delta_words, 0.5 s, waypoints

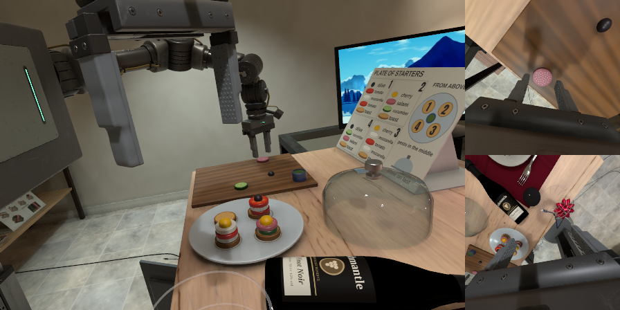R -45 43 236, 0 100 0, -61 0 -80, 110. L 58 301 952, 0 100 0, -78 0 -62, 51. Base. Camera 349, -5 30 95, 99 15 0

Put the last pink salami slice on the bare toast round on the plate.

R right 0 L down 21 near 3 tipaway 0 close 6 B500500500
